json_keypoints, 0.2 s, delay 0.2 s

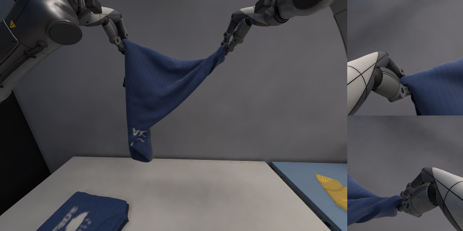R 629 -184 762, 68 19 -71, 68 18 71, 0, tips 17 39 135, 25 54 136, 9 57 138, -11 52 132. L 629 167 762, 68 -19 -71, -68 19 -71, 0, tips 17 -41 135, 26 -54 136, 5 -52 135, -11 -52 131. Base. Head 0 20. Camera 150 1 685, 94 0 -34, 0 -100 0
{"right": {"points": [547.4, -206.3, 846.8, 622.6, -185.7, 755.1, 636.3, -182.0, 769.3], "thumb": [16.6, 39.4, 135.3], "index": [25.2, 54.0, 135.6], "middle": [8.7, 57.1, 138.1], "ring": [-11.0, 51.7, 131.6]}, "left": {"points": [546.9, 189.6, 846.2, 622.2, 169.1, 754.5, 635.8, 165.4, 768.6], "thumb": [16.9, -40.9, 134.6], "index": [26.4, -54.2, 135.8], "middle": [5.0, -52.0, 135.3], "ring": [-11.0, -51.6, 131.5]}, "base": [0.0, 0.0, 0.000], "head": [-0.001, 0.348]}

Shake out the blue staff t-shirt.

{"right": {"points": [546.7, -205.2, 847.4, 621.8, -184.8, 755.6, 635.5, -181.2, 769.8], "thumb": [22.6, 82.3, 113.3], "index": [19.0, 31.1, 123.7], "middle": [5.0, 40.2, 128.5], "ring": [-11.0, 51.9, 131.6]}, "left": {"points": [546.1, 190.7, 846.7, 621.3, 170.1, 754.9, 634.9, 166.4, 769.1], "thumb": [21.9, -80.7, 113.6], "index": [18.1, -30.0, 123.7], "middle": [5.4, -39.9, 128.2], "ring": [-11.0, -51.7, 131.5]}, "base": [-25.8, -46.2, 0.000], "head": [-0.002, 0.347]}
